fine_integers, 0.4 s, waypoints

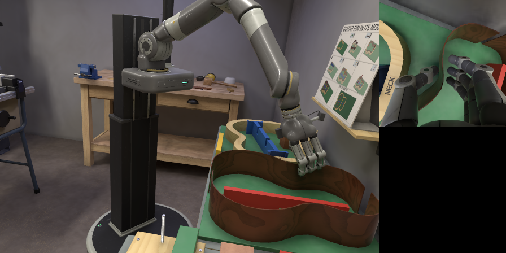R 764 108 956, 32 25 -91, 79 -60 11, 20, tips 0 -22 175, 30 21 178, 0 21 177, -30 21 178. Base. Camera 1114 -776 1346, -68 66 -32, 68 73 7
76372,10813,95618,-26680,-13571,-6326,2034,0,-2236,17545,3034,2100,17769,0,2128,17750,-3034,2102,17778,0,0,0

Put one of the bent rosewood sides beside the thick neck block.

76398,10824,94580,-26675,-13578,-6375,1889,0,-2268,17576,3034,1903,17735,0,2041,17765,-3034,1905,17743,1,0,2
